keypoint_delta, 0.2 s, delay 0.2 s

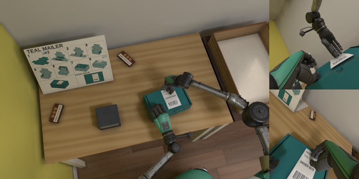R 190 1220 479, 3 96 -28, -36 28 89, 10, tips 15 35 124, 21 60 125, 4 60 125, -12 60 122, -27 62 109. L 126 1214 375, -30 55 78, 20 83 -52, 23, tips 15 -28 124, 21 -66 125, 4 -66 125, -13 -66 121, -27 -69 110. Base. Camera 2121, 0 93 37, 100 0 0

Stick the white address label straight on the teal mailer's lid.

R500495501502497494498500502t500500500i500505501m500504502l500499500 L501502501500504497498497502t500502501i500500500m500500500r500500500l500500500 B500500500
